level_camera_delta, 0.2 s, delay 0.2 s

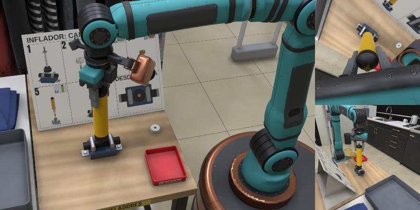R -107 742 806, 0 100 0, 43 0 90, 41. Camera 1742, 4 69 73, 100 -6 0

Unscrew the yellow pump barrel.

R500500501500500500515
